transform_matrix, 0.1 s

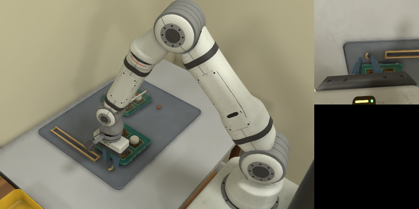R 486 128 844, -1 0 -100, 100 8 -1, 27. Base. Camera -72 684 1774, 44 -62 -65, -78 -63 7
matrix: -0.080 0.997 -0.006 0.486 0.997 0.080 0.003 0.128 0.003 -0.006 -1.000 0.844; gripper: 0.027
base: 0.000 0.000 0.000

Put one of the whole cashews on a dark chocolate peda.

matrix: -0.062 0.998 -0.007 0.486 0.998 0.062 0.004 0.129 0.004 -0.007 -1.000 0.825
